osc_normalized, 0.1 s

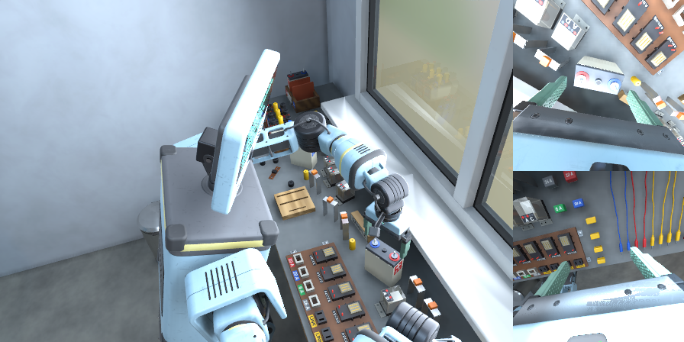R 333 -436 204, 0 1 -100, 0 -100 -1, 110. L 477 -78 162, 0 0 -100, -45 89 0, 110. Base. Camera 94 -733 1113, 7 76 -65, 96 -22 -15

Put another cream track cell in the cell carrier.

[0.000, 0.000, 0.000, 0.000, 0.000, 0.000, -1.00, 0.002, 0.000, -0.041, 0.000, 0.000, 0.000, -1.00, 0.000, 0.000, 0.000]
